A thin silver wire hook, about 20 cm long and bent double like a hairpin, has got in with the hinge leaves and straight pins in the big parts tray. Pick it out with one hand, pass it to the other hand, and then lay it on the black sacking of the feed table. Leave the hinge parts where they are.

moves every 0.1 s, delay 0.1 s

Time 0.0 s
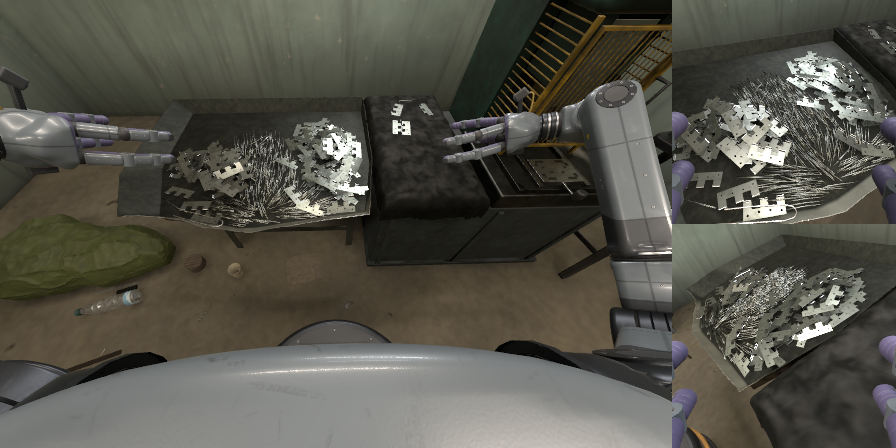C556 R583598385417544534548527583152t522413676i522587676m478587676r478413676e630600259 L394573352529555578594499466152t522588676i522412676m478412676r478588676e369591210

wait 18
Lt500499500i500501500m500501500r500499500
L500502500499498500500t500491500i500509500m500509500r500491500
L501505501498496499500t500488500i500512500m500512500r500488500
L502510503496494498500t500489500i500511500m500511500r500489500
L502514504493491498500t500492500i500511500m500511500r500489500
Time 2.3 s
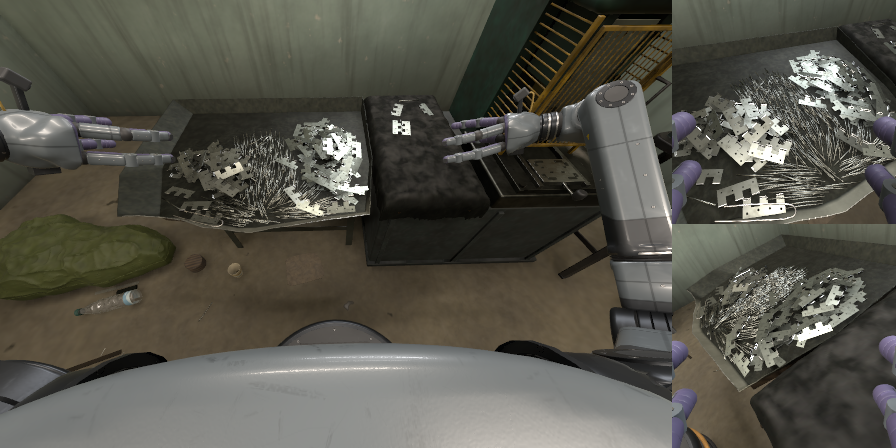C556 R583598386417544534549527583152t522413676i522587676m478587676r478413676e630600259 L395574352527557578595497470135t522577676i522423676m478423676r478577676e368590210

L502517504492489498500t500495500i500511500m500511500r500489500
L502517504492488497500t500495500i500511500m500511500r500489500
L502518504491488497500t500494500i500511500m500511500r500489500
L502519504491488497500t500493500i500511500m500511500r500489500
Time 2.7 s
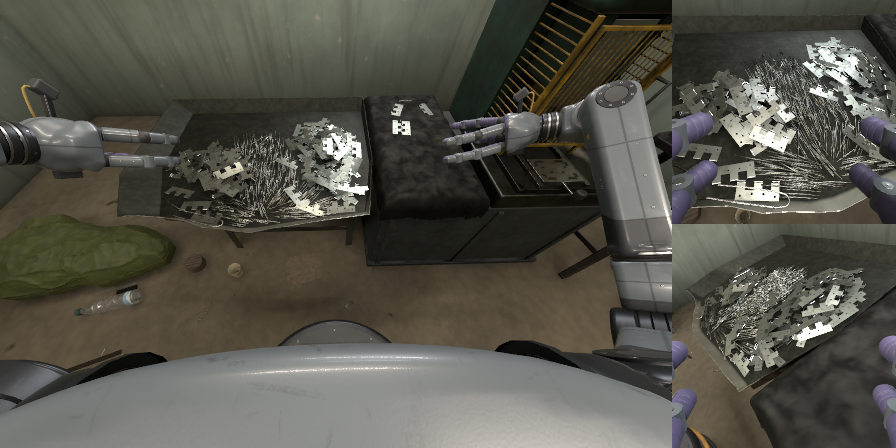C556 R583598386417544534549527583152t522413676i522587676m478587676r478413676e630600259 L395582354517565574599490487114t522569676i522436676m478436676r478564676e365585212

L502519505491488497500t500492500i500511500m500511500r500489500
L502519505491487497500t500492500i500512500m500512500r500488500
L502519504491487498500t500491500i500512497m500512497r500488497
L502518504491488498500t500491500i500512491m500512491r500488491
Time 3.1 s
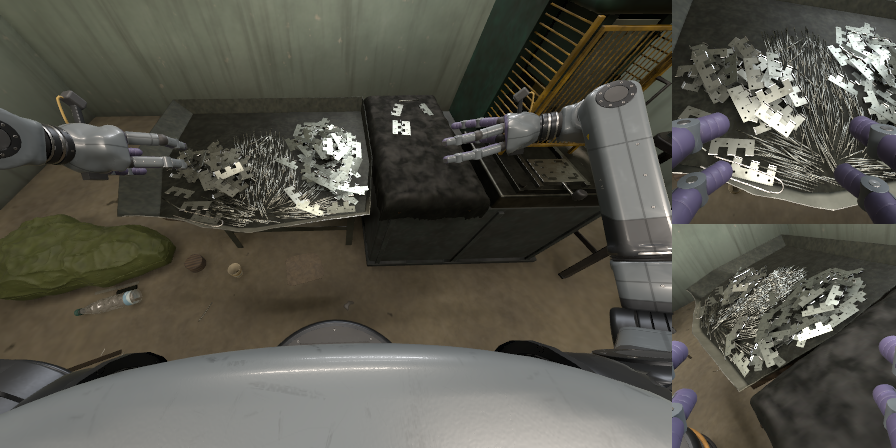C556 R583598386417544534549527583152t522413676i522587676m478587676r478413676e630600259 L396590356508573568599485504094t522560676i522448676m478448676r478552676e362579216

L502518504491488497500t500491499i500512484m500512484r500488484
L502518505492488497500t500491499i500512483m500512483r500488483
L502519505491487497500t500488491i500511489m500511489r500489489
L503519504491487497500t500488486i500510495m500510495r500490495
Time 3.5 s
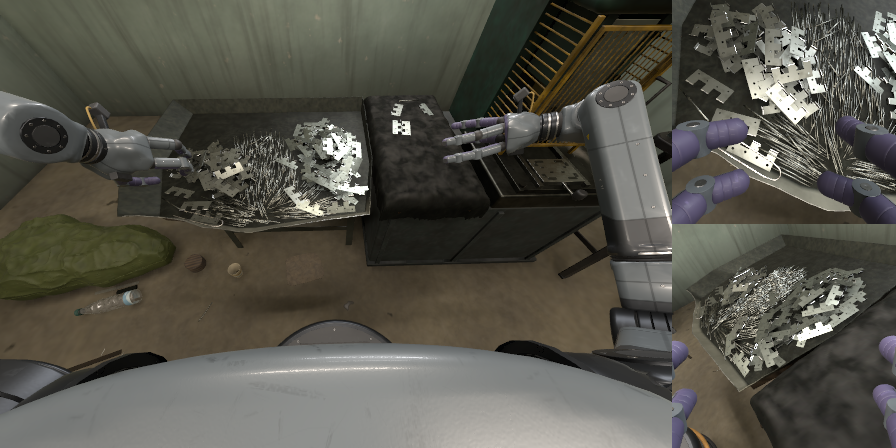C556 R583598385417544534549527583152t522413676i522587676m478587676r478413676e630600259 L396598357499581559595483525065t522549675i522465661m478465661r478535661e358571224

L502519504491488497500t500488483i500510499m500510499r500490499
L502519504491488497500t500489489i500512500m500512500r500488500
L501519504492488497500t500492494i500505500m500505500r500495500
L501519504492488497500t500493498i500505500m500505500r500495500
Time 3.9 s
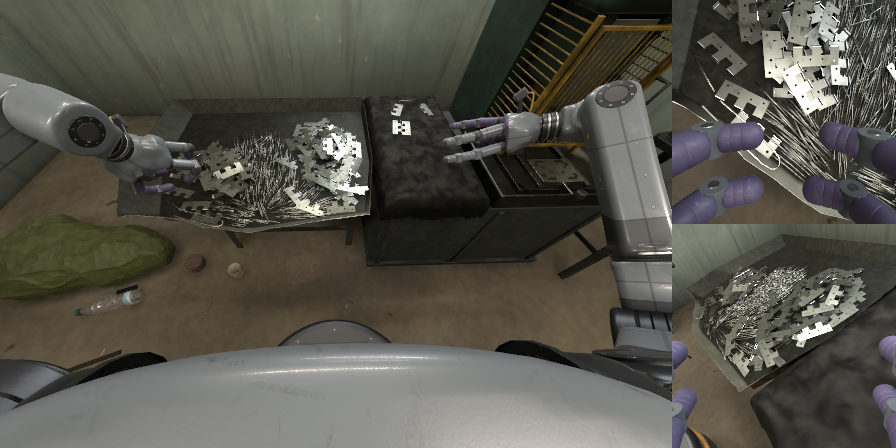C556 R583598386417544534549527583152t522413676i522587676m478587676r478413676e630600259 L397607359493589546588484545035t522532658i522478656m478478656r478522656e355559234

L502519504491488497500t500493499i500504500m500504500r500496500
L502519504491488497500t500492500i500501500m500501500r500499500
L501519504491488497500t500495498i500508496m500508496r500492496
L501519504492488497500t500497500i500501500m500501500r500499500e506480527
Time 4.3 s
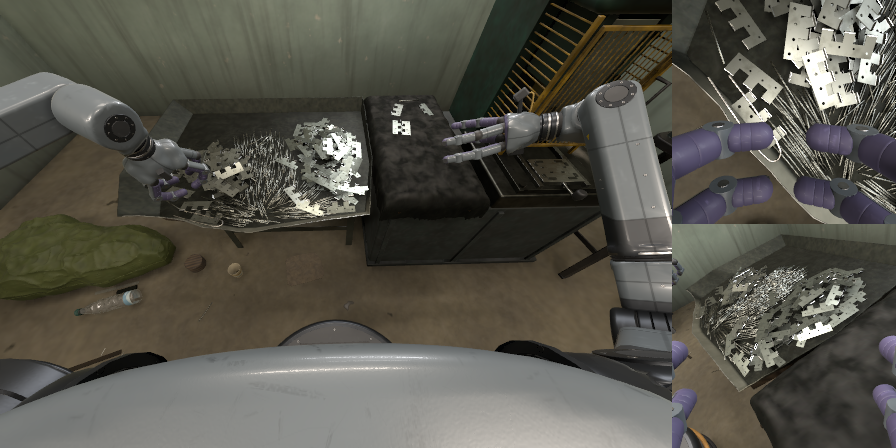C556 R583598385417544534549527583152t522413676i522587676m478587676r478413676e630600259 L397616360489594532577487562021t522523656i522483656m478483656r478517656e355545245

L501519504492488497500t500496500
L501520503491488497500t500495498i500506497m500506497r500494497
L501519504491488497500t500489494i500516491m500516491r500484491
L501519503492488497500t500499501i500498501m500498501r500502501e512482527
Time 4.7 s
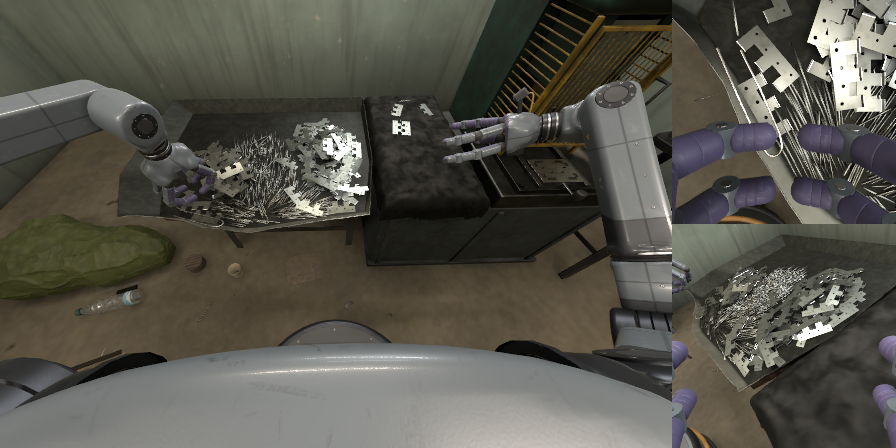C556 R583598385417544534549527583152t522413676i522587676m478587676r478413676e630600259 L398626362489598515562495579009t522516654i522488654m478488654r478512654e360535261

L500520503492488497500e514481527
L500518503492488497500e514485526
L500518502492488497500e512493523
L500516502493489497500e511495520
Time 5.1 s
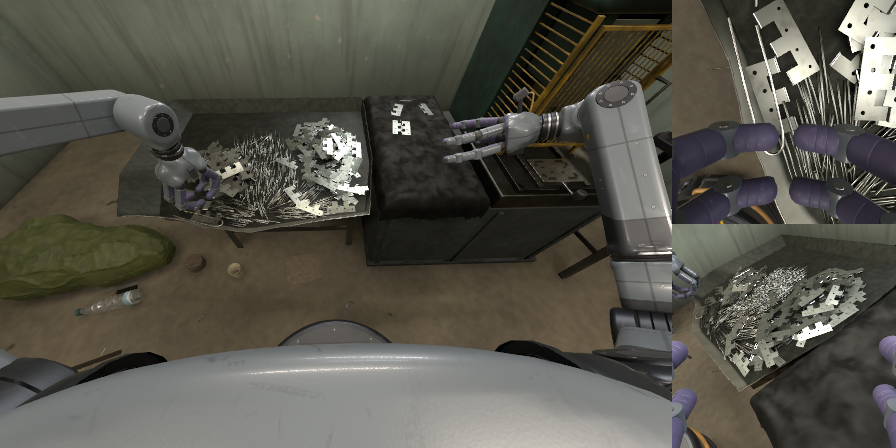C556 R583598385417544534549527583152t522413676i522587676m478587676r478413676e630600259 L398634362492600501546503589012t522516656i522485656m478485656r478515656e366529272

L499515501494491497500e510496517
L499511500496493498500e508497513
L500507500497496499500e506497509
L500505500498498499500e505496506
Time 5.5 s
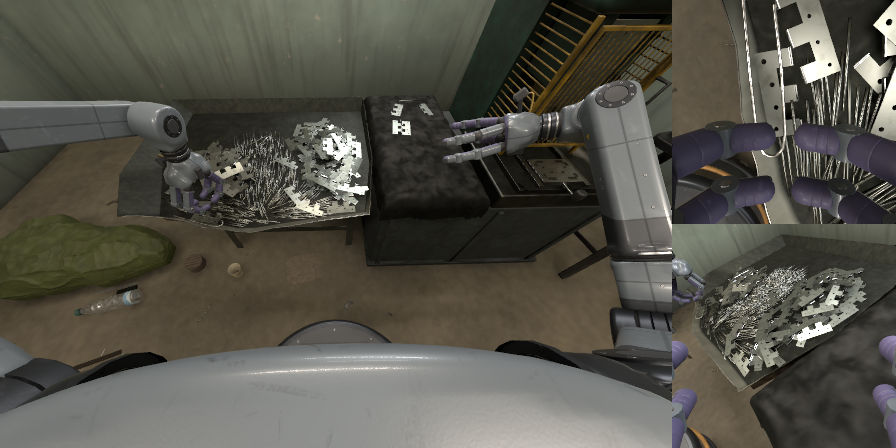C556 R583598385417544534549527583152t522413676i522587676m478587676r478413676e630600259 L398640362496600491534510593013t522516656i522484656m478484656r478516656e370527279

hold
L500500500500499500500
L500499500
hold
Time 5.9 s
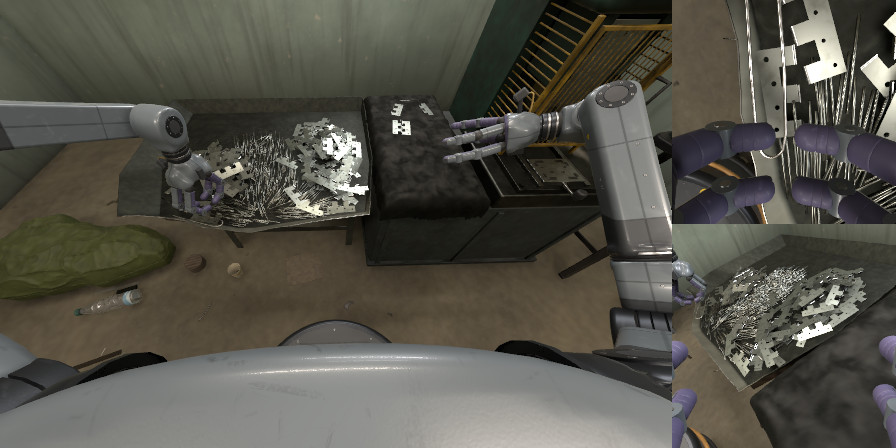C556 R583598385417544534549527583152t522413676i522587676m478587676r478413676e630600259 L398641362497599490533511594013t522516656i522484656m478484656r478516656e370527280

L500501500
L501508500499501500500e505498507
L501515499498502501500e511495514
L500523498498502501500e510500515
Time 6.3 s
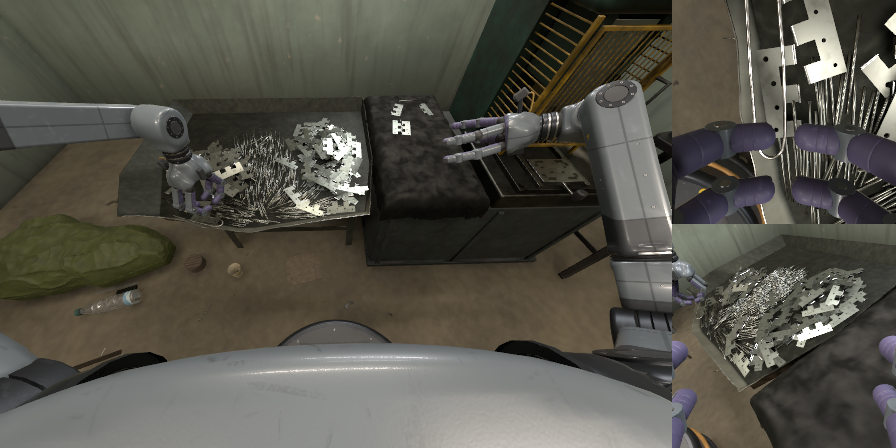C556 R583598386417544534549527583152t522413676i522587676m478587676r478413676e630600260 L398643363496599489534512593013t522516656i522484656m478484656r478516656e373526283

L500528498498501501500
L499526498
L500521498
L500515498
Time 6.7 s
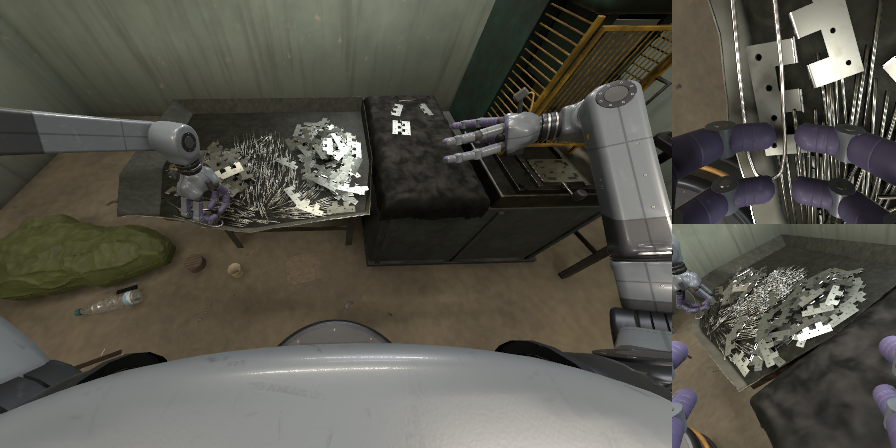C556 R583598385417544534549527583152t522413676i522587676m478587676r478413676e630600259 L398654361495599486535515593013t522516656i522484656m478484656r478516656e375529288

L499511498e504500505
L499507499e505497505
L499506499e504498504
Lr500502502e502501503
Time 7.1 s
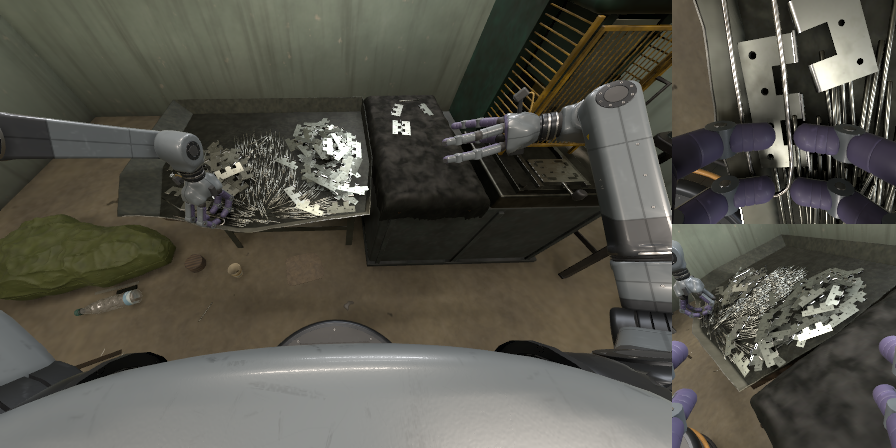C556 R583598386417544534549527583152t522413676i522587676m478587676r478413676e630600260 L398658361495599487535514593012t522515655i522484656m478484656r478514654e377528290

Lr500503503
L499504498499500500500t500502502r500504504
hold
Lr500505504
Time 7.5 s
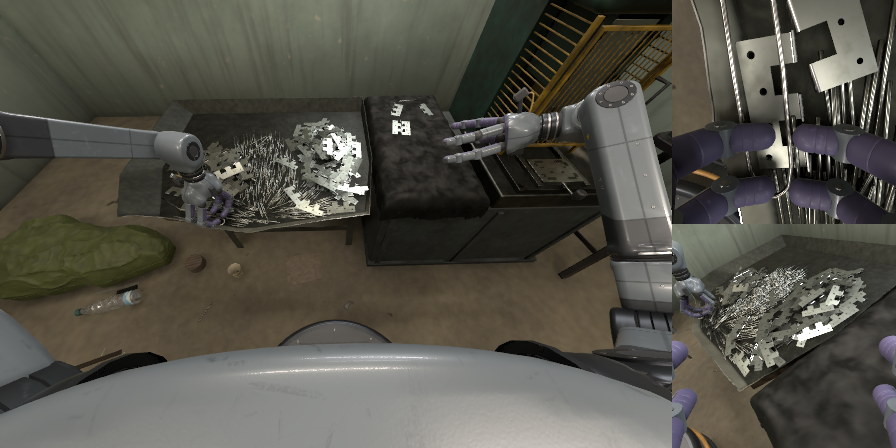C556 R583598386417544534548527583152t522413676i522587676m478587676r478413676e630600260 L398658362495599487535514593012t522515655i522484656m478484656r478514654e377528290

Lt500503503r500505505
L499501498r500506505
L498496498
L493489500500498502500t500502502r500505504
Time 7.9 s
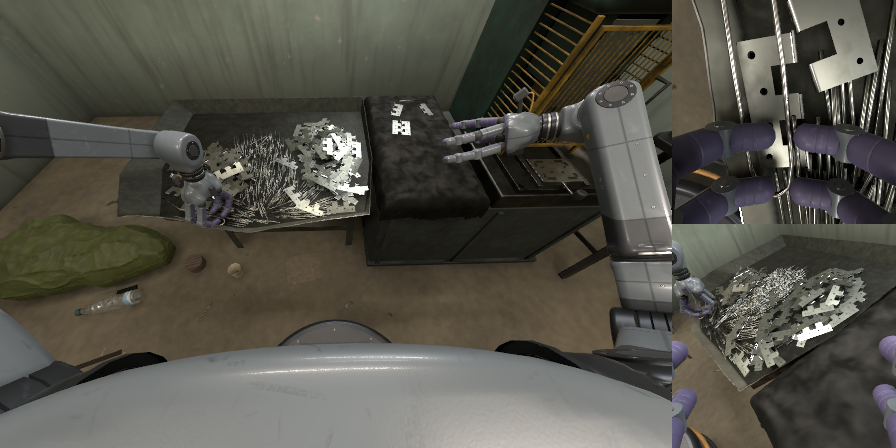C556 R583598386417544534548527583152t522413676i522587676m478587676r478413676e630600259 L398657361495599487535514593014t522517657i522484656m478484656r478516656e376528289

L486483504502495503500t500499500
L477485507503493505500t500499498r500498498
L470493508503492506500r500497497
L469500509502492505500t500499499r500497497
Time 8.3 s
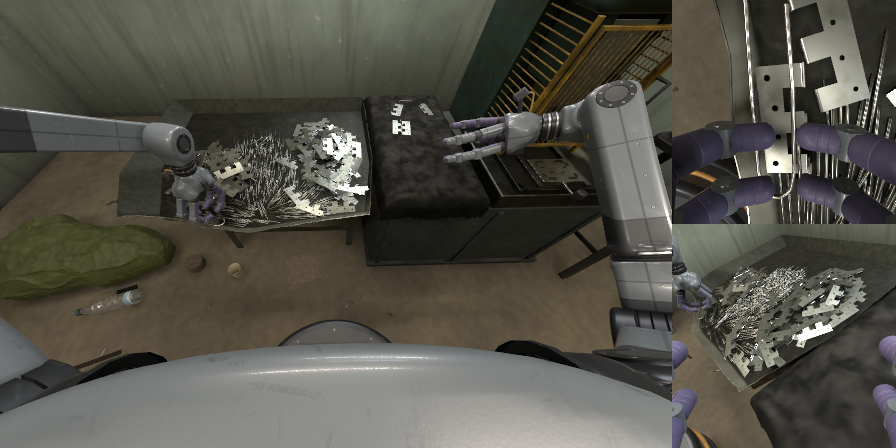C556 R583598386417544534548527583152t522413676i522587676m478587676r478413676e630600260 L390652363491599489527513595013t522517656i522484656m478484656r478519658e376525287

L472503509502494504500
L479504507502497502500
L486504504501499501500r500499500
L493502502
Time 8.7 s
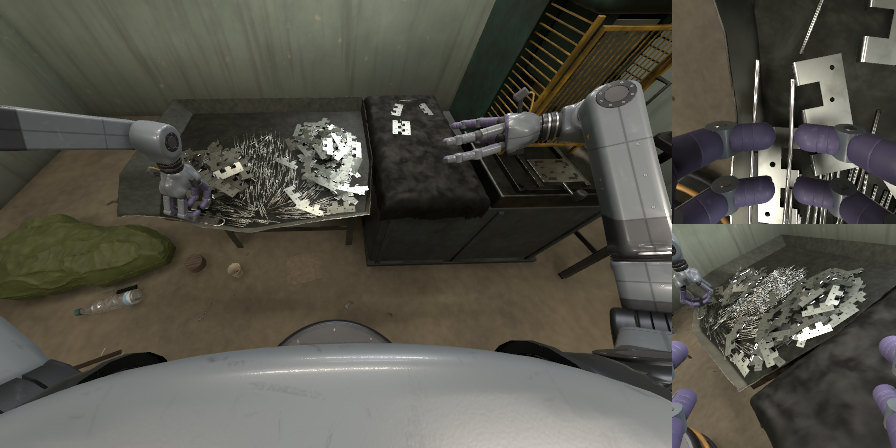C556 R583598385417544534549527583152t522413676i522587676m478587676r478413676e630600259 L379653366487599491519511598013t522516656i522484656m478484656r478517656e375526287

hold
L500500500
hold
hold
L501497499501503501500
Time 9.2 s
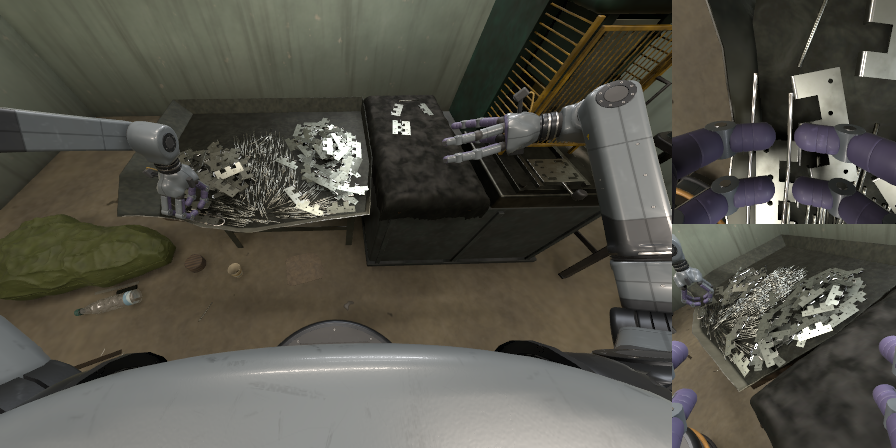C556 R583598385417544534549527583152t522413676i522587676m478587676r478413676e630600259 L378654367487599491519511598013t522516656i522484656m478484656r478516656e375527287

L502493499503508501500
L504489499505514502500
L507486498507519503500
L511485498508523503500
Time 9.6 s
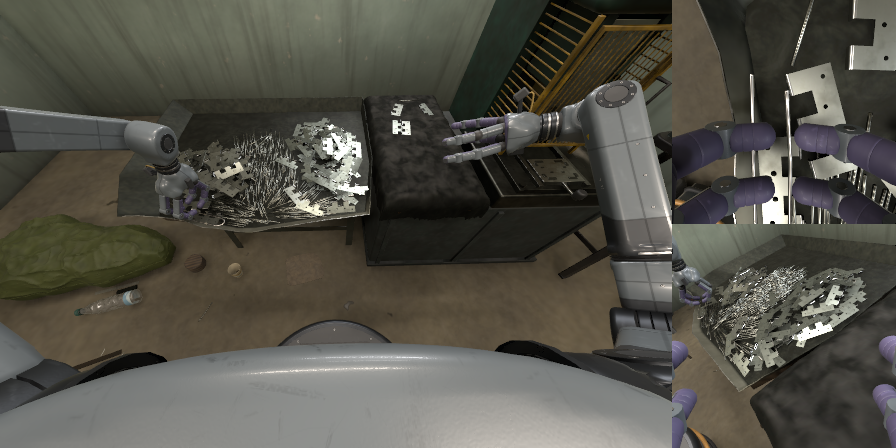C556 R583598385417544534548527583152t522413676i522587676m478587676r478413676e630600259 L379650367484599499534506594013t522516656i522484656m478484656r478516656e373522282

L514487496508524503500
L517489496508525504500
L518491497508525504500
L518493497508524503500e490499479
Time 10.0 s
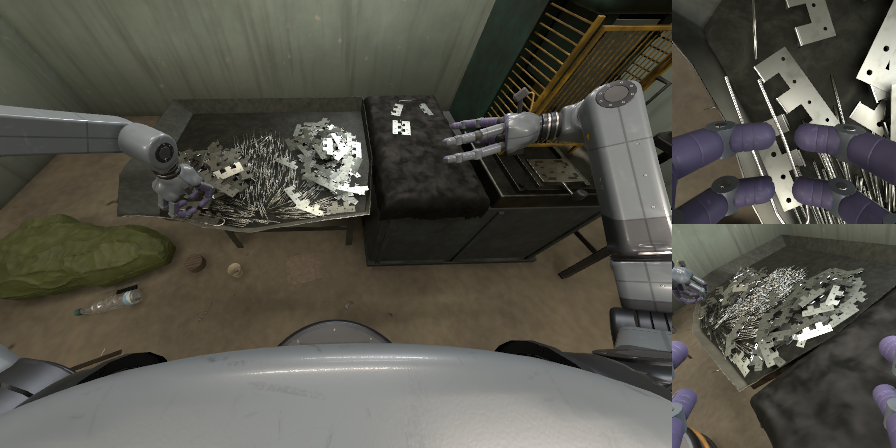C556 R583598385417544534548527583152t522413676i522587676m478587676r478413676e630600259 L386645366482597518566498575013t522516656i522484656m478484656r478516656e370518272

L518495496508524503500
L519497496509525503500
L520497497509525503500
L519499496508524503500
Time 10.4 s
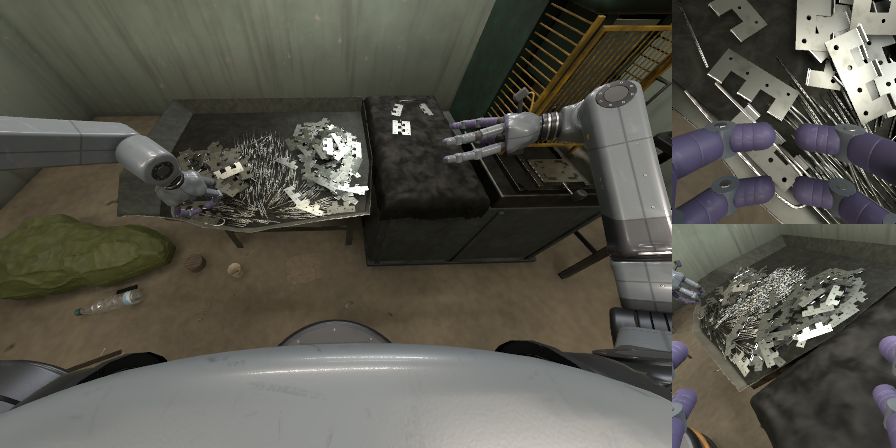C556 R583598385417544534548527583152t522413676i522587676m478587676r478413676e630600259 L394643365487592537589494545013t522516656i522484656m478484656r478516656e365519263

L518501496508524503500
L518503497508525503500
L518504497508524503500
L515507497508522503500
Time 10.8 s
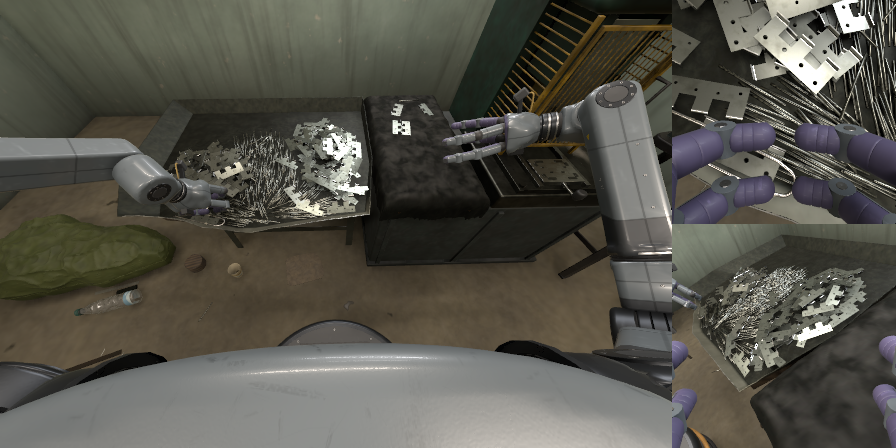C556 R583598385417544534548527583152t522413676i522587676m478587676r478413676e630600259 L403643364499586550600496509013t522516656i522484656m478484656r478516656e362522257

L512508498508520503500e498502496
L507508498505515502500
L503507499503510501500
L500504500502505500500
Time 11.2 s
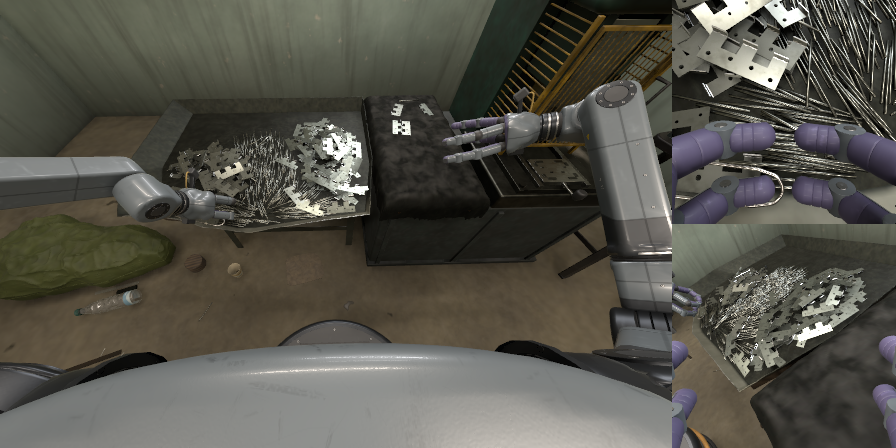C556 R583598385417544534549527583152t522413676i522587676m478587676r478413676e630600259 L407646364510582557598500482013t522516656i522484656m478484656r478516656e362522256

L500501500
hold
hold
L500506500
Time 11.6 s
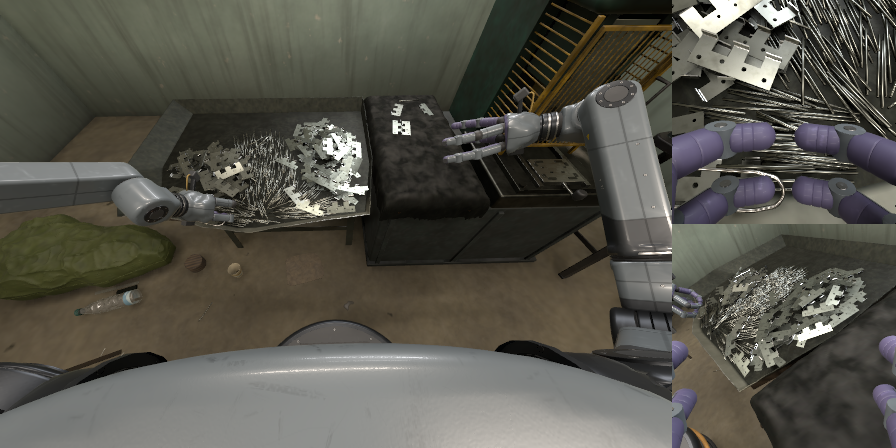C556 R583598386417544534549527583152t522413676i522587676m478587676r478413676e630600259 L408646364512581558598500479013t522516656i522484656m478484656r478516656e362522256

L500512500
L500515500
L500516500
L500514500
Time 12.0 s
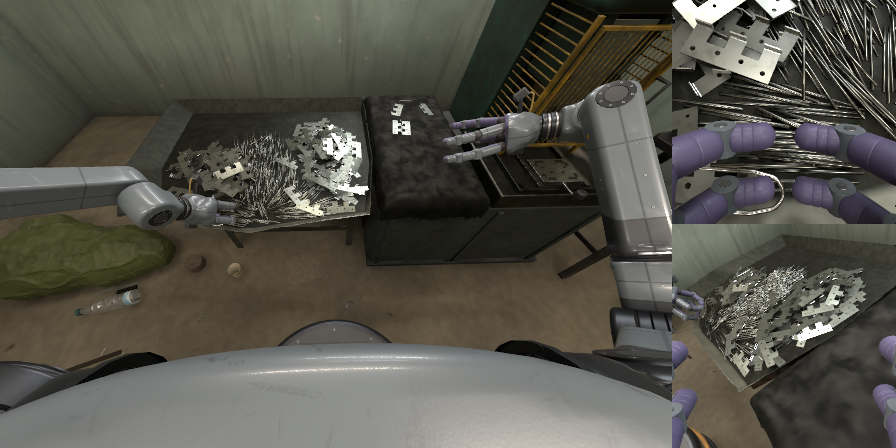C556 R583598385417544534549527583152t522413676i522587676m478587676r478413676e630600259 L408652364512581558598500479013t522516656i522484656m478484656r478516656e360529257

L500512500
L500508500
L500504500
L500504499
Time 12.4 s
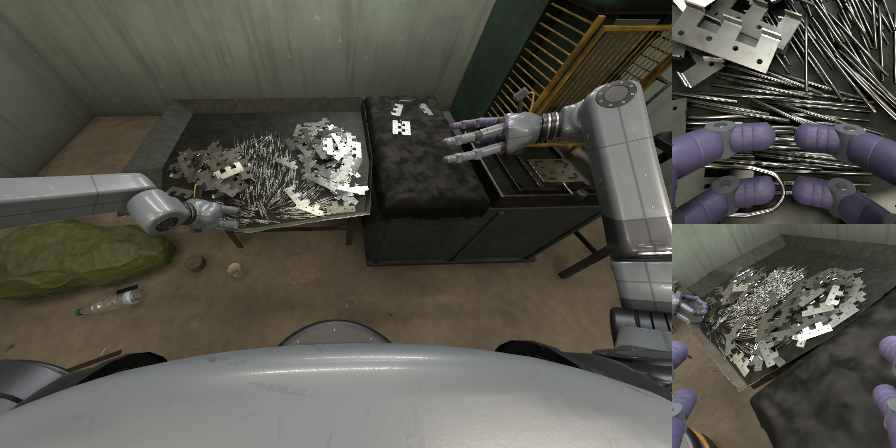C556 R583598386417544534549527583152t522413676i522587676m478587676r478413676e630600260 L408656364512581558598500479013t522516656i522484656m478485655r478516656e359532258

Lm500499501
hold
Lr500501501
Lt500496500i500504500m500503501r500497501
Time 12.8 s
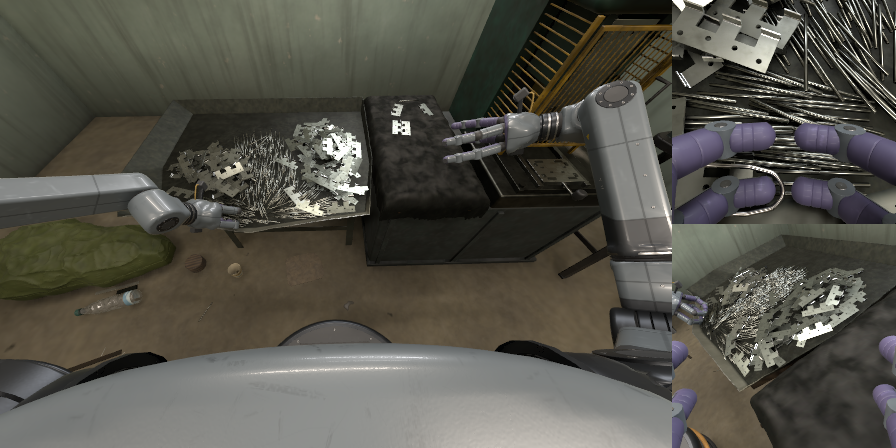C556 R583598386417544534549527583152t522413676i522587676m478587676r478413676e630600260 L408656364512581558598501479013t522516656i522484656m478485655r478515655e359532258

Lt500495500i500505500m500504501r500496501
Lt500495500i500505500m500504501r500496501
L499503499500500500500t500496500i500505500m500504501r500496501
Lt500496500i500505500m500499500r500501500
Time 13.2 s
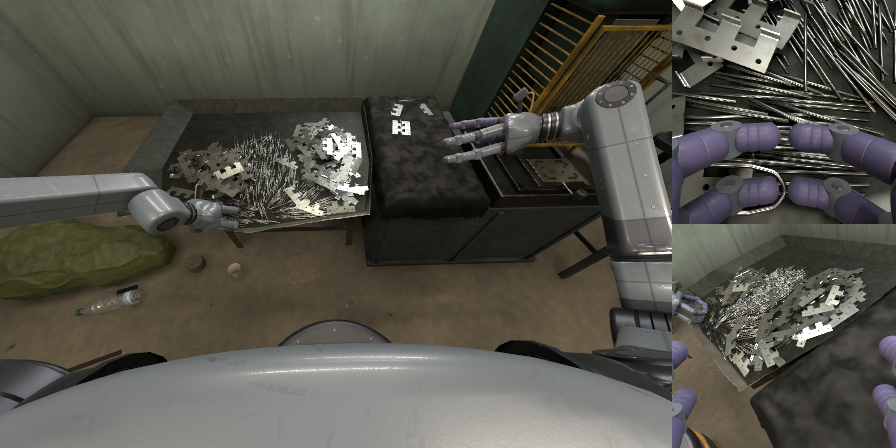C556 R583598386417544534548527583152t522413676i522587676m478587676r478413676e630600260 L408656364512581558598500479004t522511656i522488656m478488655r478512656e359532258

Lt500496500i500505500r500501500
Lt500501499i500501499m500501499r500499499
Lt500500499i500502498m500503500r500497500
Lr500497500
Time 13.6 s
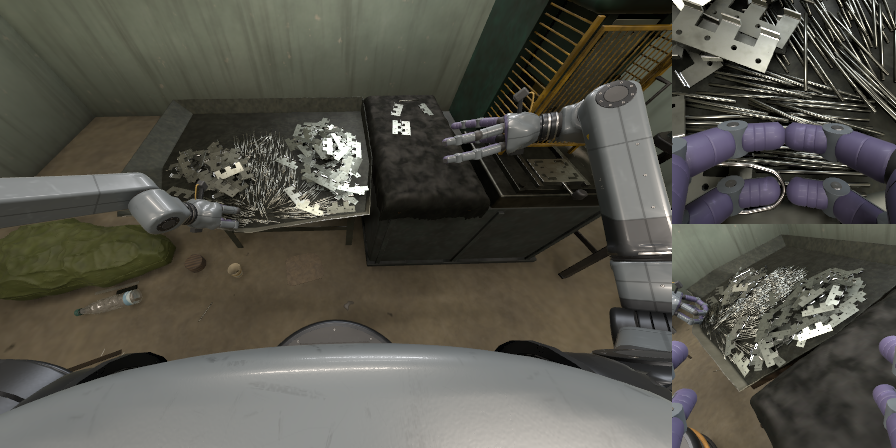C556 R583598386417544534548527583152t522413676i522587676m478587676r478413676e630600259 L408656364512581557598501479000t522509656i522492657m478488655r478512655e360532258

Lt500498499i500503498m500504499r500496499
Lt500499499i500502499m500503499r500497499
hold
hold
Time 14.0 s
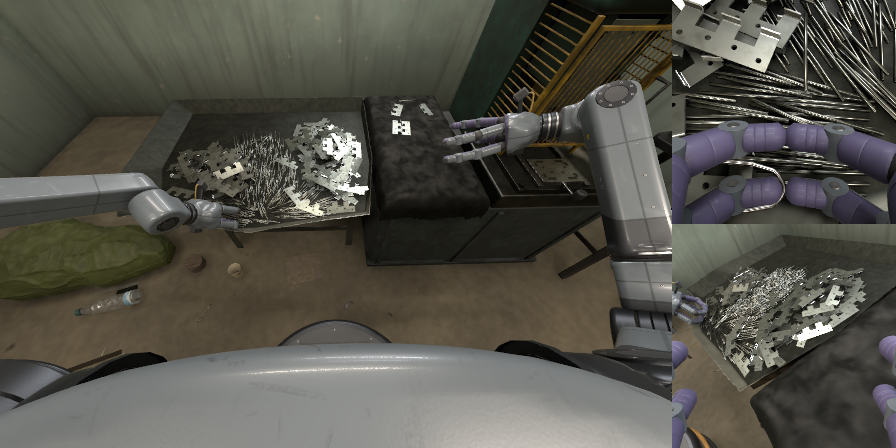C556 R583598386417544534548527583152t522413676i522587676m478587676r478413676e630600260 L408656364512581558598500479000t522509655i522492655m478490655r478511655e360532258

L499501500m500502500
L499498500
L500492499
L501486499r500497499
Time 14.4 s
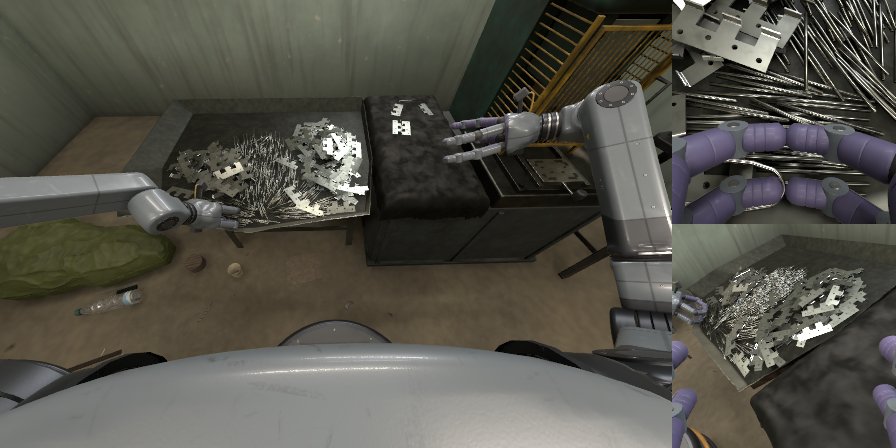C556 R583598385417544534549527583152t522413676i522587676m478587676r478413676e630600259 L408655364512581557598500480000t522509655i522492655m478490655r478511655e360531257

L503482499e503485497
L505482499e504483498
L505485499
L504490499
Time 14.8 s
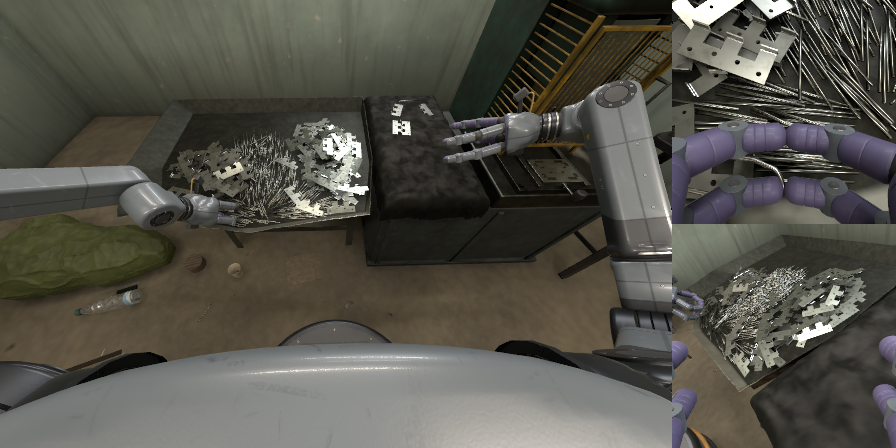C556 R583598385417544534549527583152t522413676i522587676m478587676r478413676e630600259 L409648364512581558598500479000t522509655i522492655m478491655r478510655e361525256

L502495500
L501499500
hold
hold
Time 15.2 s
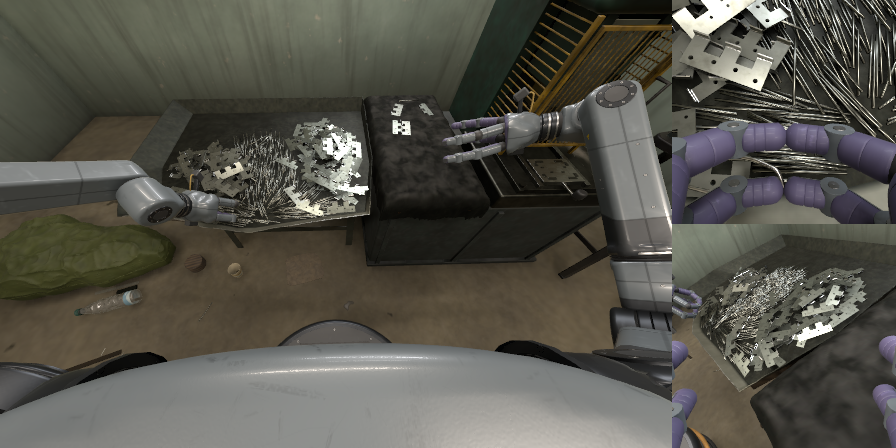C556 R583598385417544534549527583152t522413676i522587676m478587676r478413676e630600259 L410646363512581558598500479000t522509655i522492655m478491655r478510655e361524256

hold
hold
Le495510493
Le491521486
Le490526483
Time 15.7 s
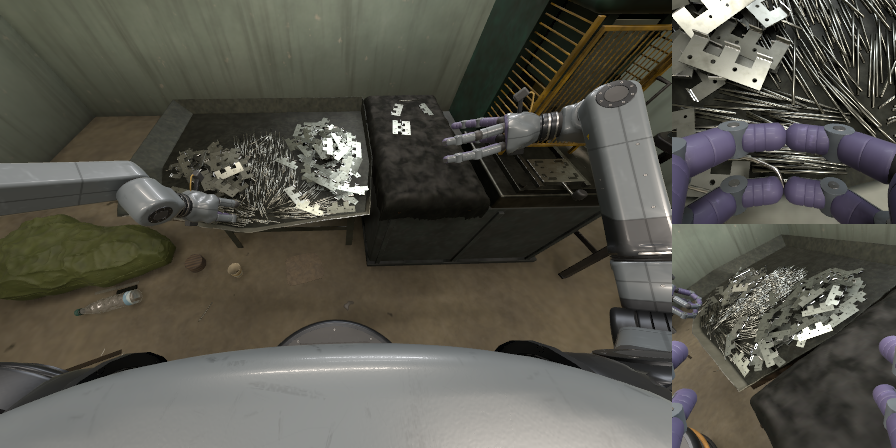C556 R583598385417544534548527583152t522413676i522587676m478587676r478413676e630600259 L410646363512581558598501479000t522509655i522492655m478491655r478510655e360526254

Le491526484
Le492526484
Le494528485
Le495526485
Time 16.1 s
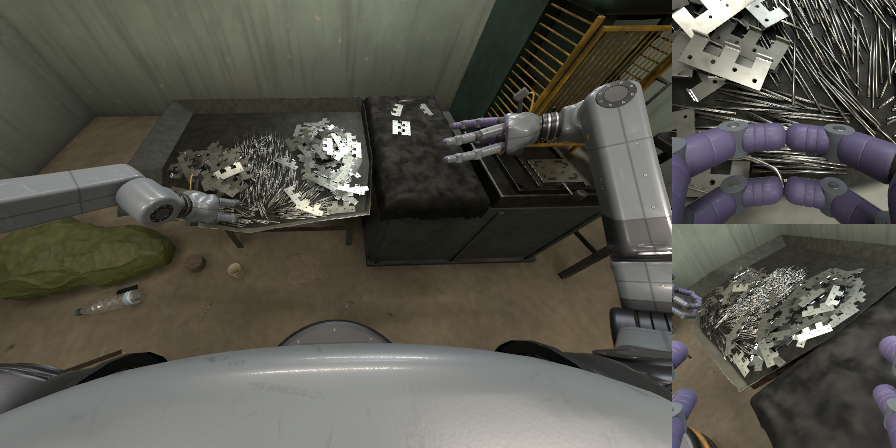C556 R583598386417544534548527583152t522413676i522587676m478587676r478413676e630600259 L410646363512581558598500479000t522509655i522492655m478491655r478510655e356540246

Le497523488
Le498517490
L500500500e499512493
Le500508496
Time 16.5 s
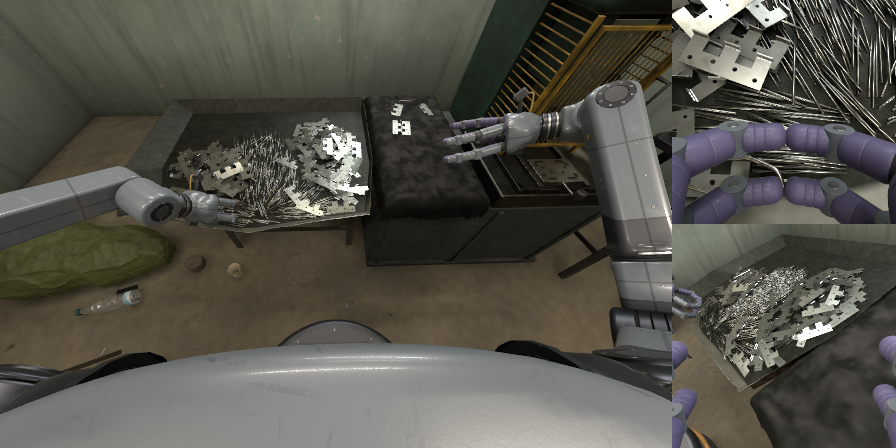C556 R583598385417544534548527583152t522413676i522587676m478587676r478413676e630600259 L410646363512581558598500479000t522509655i522492655m478491655r478510655e355548242

Le500507497
hold
Re501499500 Le500504498
hold
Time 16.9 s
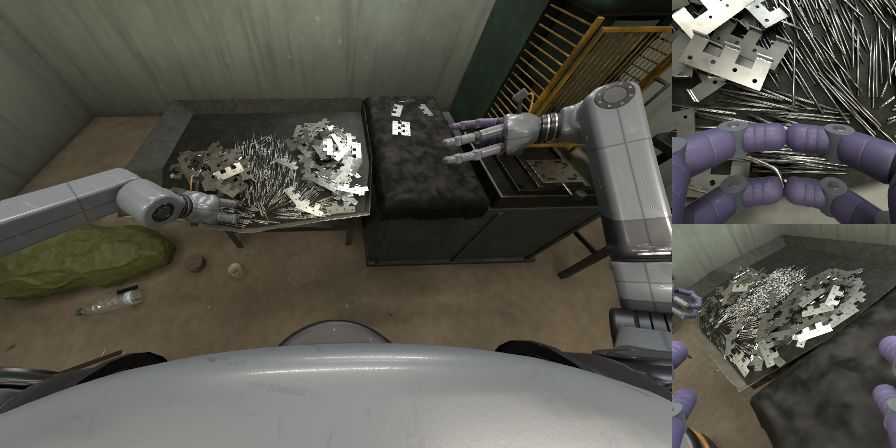C556 R583598386417544534548527583152t522413676i522587676m478587676r478413676e630600259 L410647363512581558598501479000t522509655i522492655m478491655r478510655e355550241

hold
hold
Le500504498
hold
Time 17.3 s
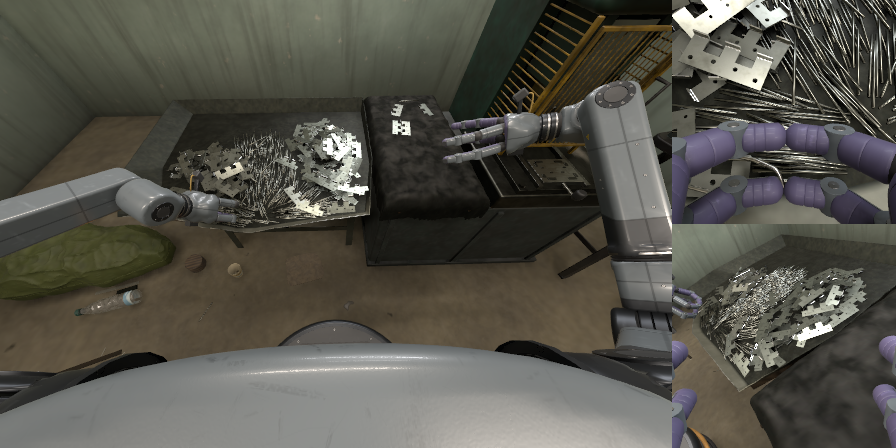C556 R583598386417544534548527583152t522413676i522587676m478587676r478413676e630600259 L410646363512581558598500479000t522509655i522492655m478491655r478510655e355551240

hold
hold
hold
hold
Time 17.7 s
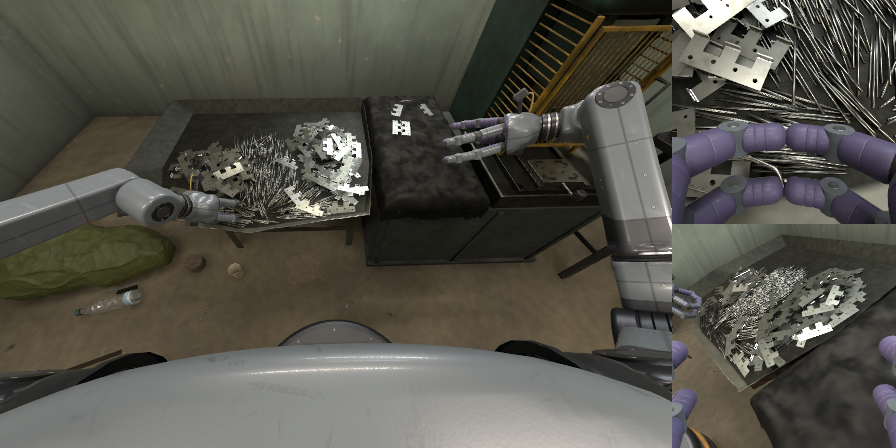C556 R583598385417544534549527583152t522413676i522587676m478587676r478413676e630600259 L410646363512581558598500479000t522509655i522492655m478491655r478510655e355552240

hold
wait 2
Re500500501 Le500504498
hold
hold
